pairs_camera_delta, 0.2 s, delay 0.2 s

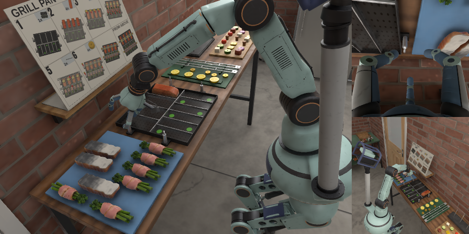R -189 -1 988, -37 60 71, -75 26 -61, 78, tips 0 -37 147, 35 21 147, -55 32 146. Base. Camera 692, -10 -78 -62

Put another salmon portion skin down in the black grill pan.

position x=-36 y=+72 z=-83 rotation rx=+1.6 ry=-0.5 rz=+2.7 grip=-1 thumb thumb_x=+0 thumb_y=+1 thumb_z=+0 index index_x=+0 index_y=+0 index_z=+0 middle middle_x=+0 middle_y=+0 middle_z=+0 | base forward=+0 left=+0 turn_left=+0.0
